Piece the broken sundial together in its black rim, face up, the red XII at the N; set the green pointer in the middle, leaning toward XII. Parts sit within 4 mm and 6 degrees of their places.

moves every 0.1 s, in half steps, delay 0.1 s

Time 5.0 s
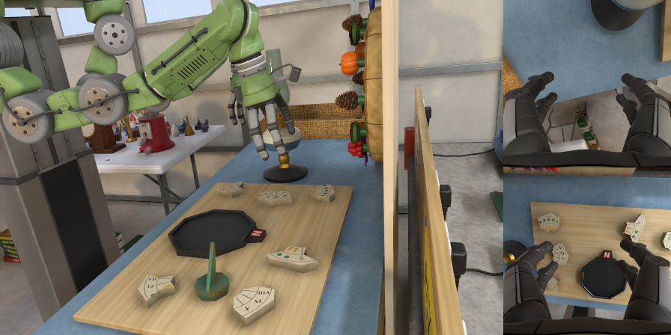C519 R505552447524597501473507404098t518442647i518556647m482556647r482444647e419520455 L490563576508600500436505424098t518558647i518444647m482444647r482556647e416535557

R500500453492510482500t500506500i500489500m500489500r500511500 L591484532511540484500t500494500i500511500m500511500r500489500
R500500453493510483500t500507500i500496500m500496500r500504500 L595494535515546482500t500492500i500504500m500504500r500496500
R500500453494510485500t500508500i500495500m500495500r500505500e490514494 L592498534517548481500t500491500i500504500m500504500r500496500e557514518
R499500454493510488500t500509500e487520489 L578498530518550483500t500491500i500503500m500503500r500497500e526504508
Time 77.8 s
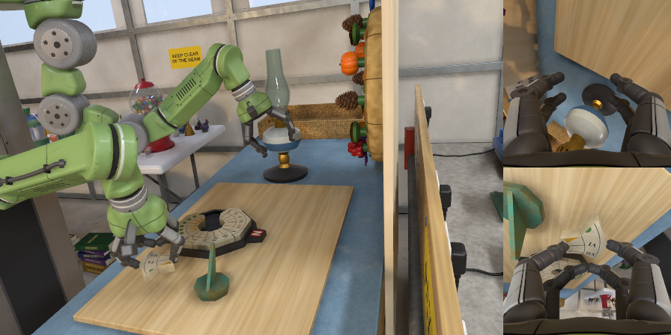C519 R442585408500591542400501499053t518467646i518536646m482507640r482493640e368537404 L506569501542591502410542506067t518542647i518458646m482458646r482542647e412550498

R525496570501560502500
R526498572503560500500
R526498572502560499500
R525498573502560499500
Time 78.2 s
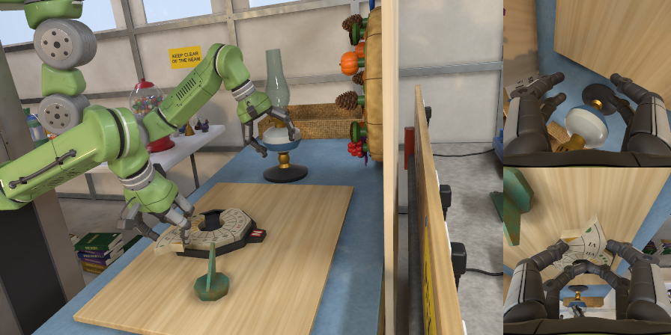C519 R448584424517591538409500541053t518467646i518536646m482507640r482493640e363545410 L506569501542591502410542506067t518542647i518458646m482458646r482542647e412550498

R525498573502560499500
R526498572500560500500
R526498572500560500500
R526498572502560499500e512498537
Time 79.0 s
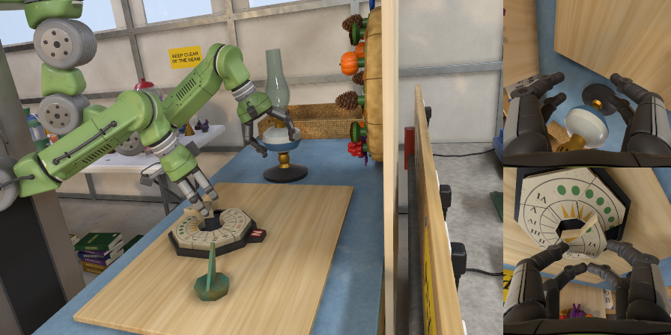C519 R462584455541591510476500597053t518467646i518536646m482507640r482493640e366549426 L506569501542591502410542506067t518542647i518458646m482458646r482542647e412550498

R510508534502526499500
R504510515500514500500
R497510503 L496498498
hold
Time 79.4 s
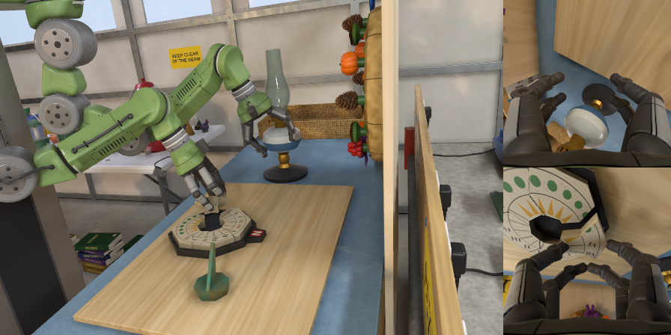C519 R465586463542591500498501600053t518467646i518536646m482507640r482493640e370547432 L506569502542591502410542506067t518542647i518458646m482458646r482542647e412550498

R497500500
R499498498502500499500
hold
R497498500
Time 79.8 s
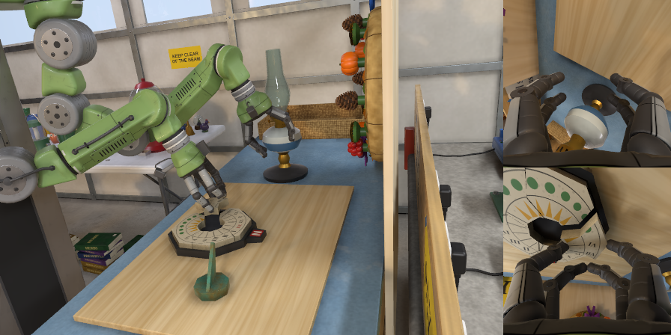C519 R465587463542591500499500600053t518467646i518536646m482507640r482493640e370548432 L506569501542591502410542506067t518542647i518458646m482458646r482542647e412550498

hold
R496502498
R497506497500498500500
R497508497
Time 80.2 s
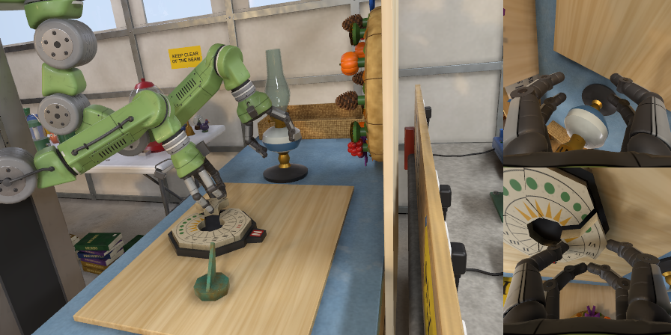C519 R465587463543590501499500600053t518467646i518536646m482507640r482493640e370548432 L506569501542591502410542506067t518542647i518458646m482458646r482542647e412550498

R496508498
R496508501
R497508500
R497508500
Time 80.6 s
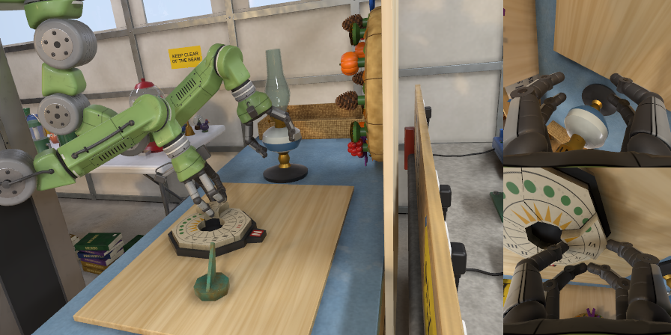C519 R465590463542591501498500600053t518467646i518536646m482507640r482493640e369549432 L506569501542591502410542506067t518542647i518458646m482458646r482542647e412550498

R497508500
R497508500
R497508500t500515497i500477495m500499500
R497506500t500505499i500492499
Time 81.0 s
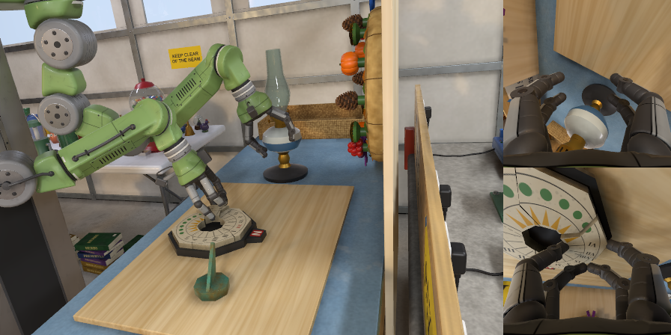C519 R465592463542591501498500600053t518467646i518536646m482507640r482493640e369549432 L506569501542591502410542506067t518542647i518458646m482458646r482542647e412550498

R497502500t500499500i500501500m500501500r500499500
R497500500t500499500i500501500r500498500
Rt500499500i500502500m500502500r500498500
Rt500498500i500502500m500503500r500497500
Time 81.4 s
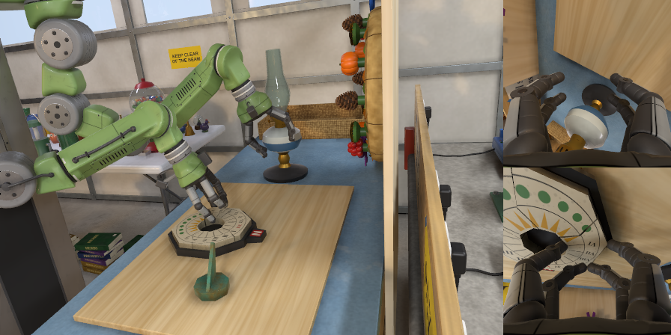C519 R465593463542591501498500600057t518464647i518538647m482508640r482491640e369550432 L506569501542591502410542506067t518542647i518458646m482458646r482542647e412550498

Rt500495500i500506500m500510502r500491502
Rt500489500i500510500m500525505r500476505
Ri500510500m500530506r500471506
Rt500495500i500505500m500525504r500476504
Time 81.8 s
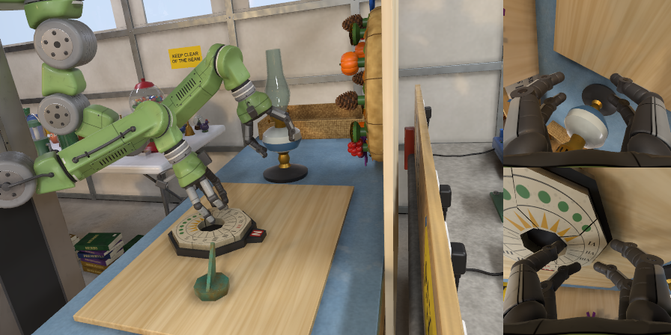C519 R465593463542591501498500600072t518456647i518545647m482523644r482477644e369550432 L506569501542591502410542506067t518542647i518458646m482458646r482542647e412550498

Rt500501500i500501500r500486502
Rt500503500i500497500m500495500r500505500
R497492500t500508500i500492500m500488500r500512500
R497482497t500512500i500488500m500488500
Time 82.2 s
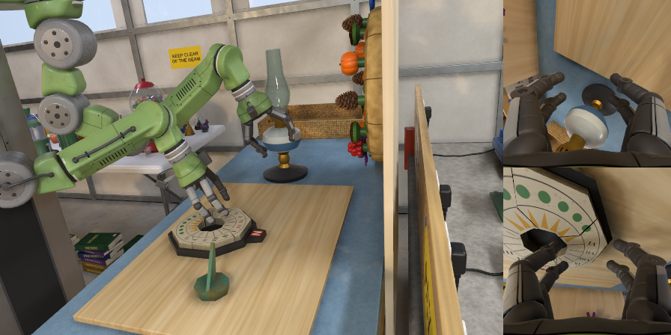C519 R465593463542591501498500600075t518456647i518546647m482537646r482463647e369550432 L506569501542591502410542506067t518542647i518458646m482458646r482542647e412550498

R498462486500492500500t500512500i500488500m500488500r500512500
R498444470497482500500t500512500i500488500m500495500r500505500
R499434446496468498500t500511500i500488500m500495500r500505500
R498438423496454498500t500505500i500489500
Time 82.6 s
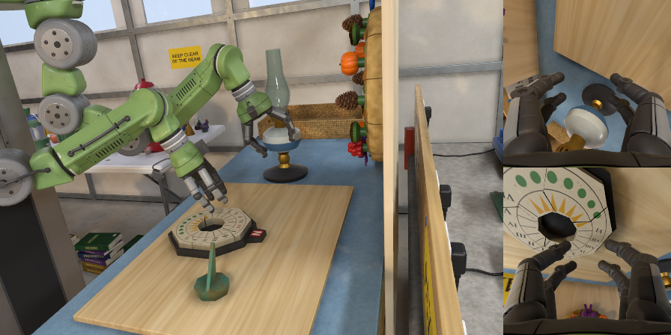C519 R465583458543590504488501599046t518471647i518533647m482525646r482475647e369548430 L506569502542591502410542506067t518542647i518458646m482458646r482542647e412550498

R499456409494446500500t500504500i500495500
R501476405493444501500r500502500
R503490404493440501500t500506498i500494498m500493498r500507498
R503496404496440501500t500501500i500498500m500499500r500501500
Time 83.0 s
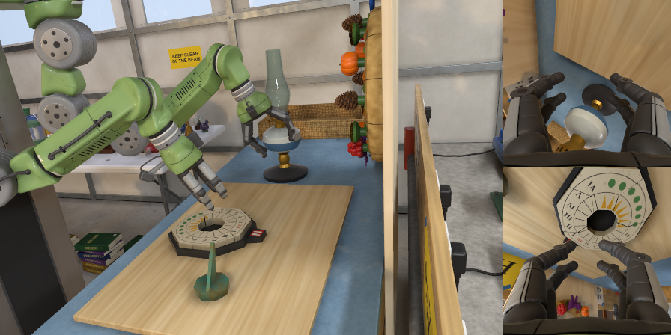C519 R466576439538591517450505586033t518476647i518525647m482523646r482477647e369545421 L506569501542591502410542506067t518542647i518458646m482458646r482542647e412550498

R503498404497440503500r500499500
R501498405497440503500m500503501
R500502403500440503500
R501506405503440503500
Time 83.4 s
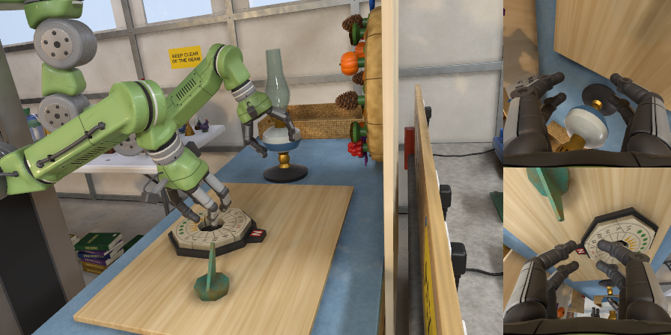C519 R466576418525592531417504555030t518477647i518523647m482522646r482478646e375540410 L506569501542591502410542506067t518542647i518458646m482458646r482542647e412550498

R502508415503444503500
R502508428503452503500
R500506453503470503500
R496502477503484500500
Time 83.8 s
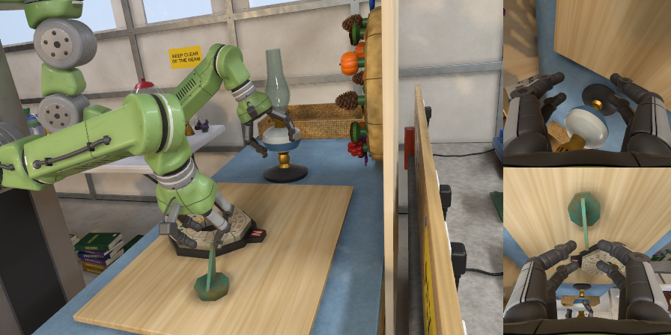C519 R467578401509591541402500520030t518477647i518523647m482523646r482478646e387529399 L506569501542591502410542506067t518542647i518458646m482458646r482542647e412550498

R496500493
hold
hold
hold
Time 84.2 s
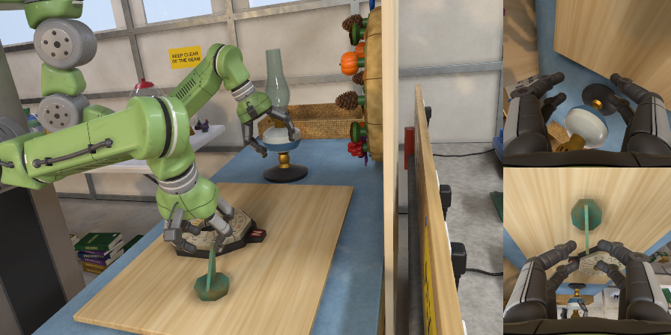C519 R467578400507590542401500516030t518477647i518523647m482523646r482478646e389527397 L505569502542591502410542506067t518542647i518458646m482458646r482542647e412550498

hold
hold
R496500498
hold
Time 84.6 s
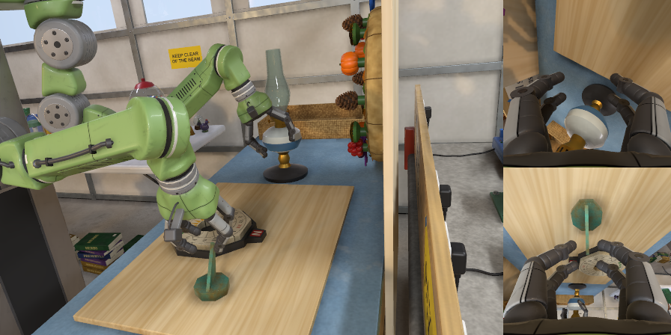C519 R467578400507591542401500516030t518477647i518523647m482523646r482478646e389527397 L506569501542591502410542506067t518542647i518458646m482458646r482542647e412550498

hold
hold
R497502500
R497508500
R496518498
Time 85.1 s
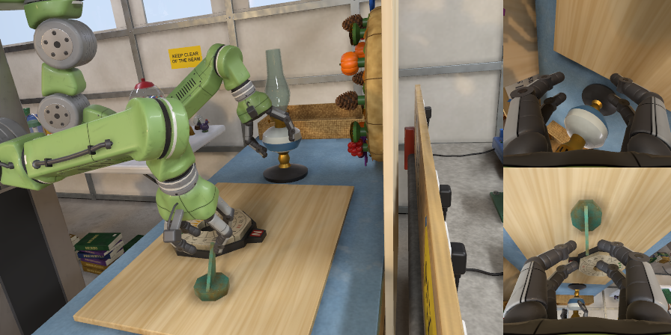C519 R467578400507591542401500516030t518477647i518523647m482523646r482478646e389527397 L506569501542591502410542506067t518542647i518458646m482458646r482542647e412550498

R496528498
R496534498498500501500e502508499
R496536498e503506500
R497534500e500508500
